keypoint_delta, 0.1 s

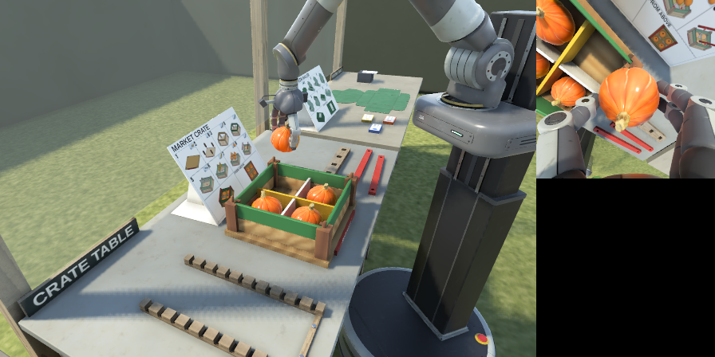R 61 451 1061, 0 100 7, -27 -6 96, 91, tips 0 -54 177, 30 57 178, 0 60 178, -30 125 157. Base. Camera 677, -1 51 86, 100 2 0

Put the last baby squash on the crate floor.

R494502445492499512512502486t500518498i500488500m500487500r500499500 B500500500
